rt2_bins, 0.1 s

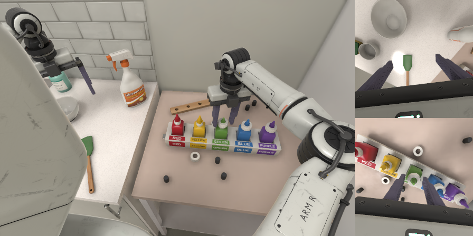R 564 -277 983, 0 0 -100, 27 -96 0, 53. L 537 262 1098, 0 0 -100, 64 -77 0, 128. Base. Camera 98 -192 1538, 64 12 -76, 12 -99 -6

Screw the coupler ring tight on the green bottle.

0 128 128 128 128 128 128 210 128 128 128 128 128 128 0 128 128 128
